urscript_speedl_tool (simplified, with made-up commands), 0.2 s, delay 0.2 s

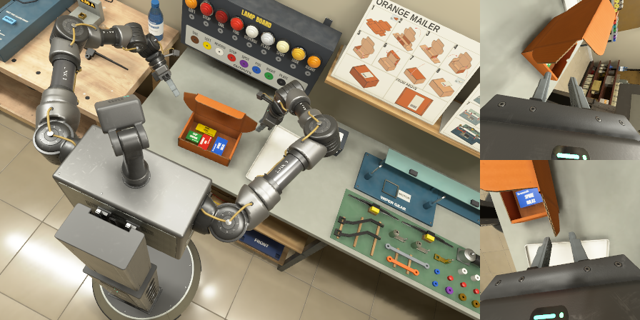R 308 1193 792, -24 97 8, 36 2 93, 35. L -47 1174 897, 59 59 -55, 6 -71 -70, 35. Base. Camera 1369, 16 88 46, 98 -18 0

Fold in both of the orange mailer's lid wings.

right: speedl(in_tool([0.020, -0.002, 0.006, 0.00, 0.00, 0.00]), a=5)
right: rq_move(174)
left: speedl(in_tool([-0.002, -0.041, 0.006, 0.61, -0.49, 0.83]), a=5)
left: rq_move(174)
set_base([0.000, 0.000, 0.00])
